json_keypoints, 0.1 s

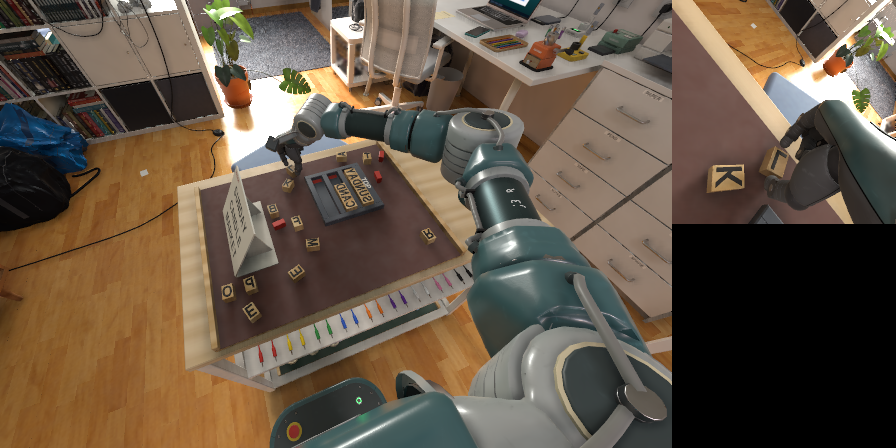R 699 -118 37, 0 1 -100, 93 36 0, 22, tips 15 21 124, 15 73 125, 6 44 74, -10 41 66, -22 39 59. Base. Camera 122 -30 549, 54 -21 -81, -36 -93 0
{"arm": {"points": [699.5, -118.8, 157.2, 679.4, -125.6, 37.2, 718.9, -110.3, 37.2], "thumb": [15.0, 21.0, 124.0], "index": [15.2, 73.0, 125.1], "middle": [6.5, 43.8, 74.0], "ring": [-10.1, 40.6, 65.9], "little": [-21.7, 39.5, 59.4]}, "base": [0.0, 0.0, 0.000]}

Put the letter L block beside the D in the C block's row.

{"arm": {"points": [699.6, -119.2, 152.5, 682.2, -125.1, 32.5, 716.5, -111.8, 32.5], "thumb": [15.0, 24.8, 124.0], "index": [15.2, 69.2, 125.1], "middle": [6.4, 43.9, 74.2], "little": [-21.3, 39.7, 59.5]}, "base": [-0.2, 0.1, 0.000]}
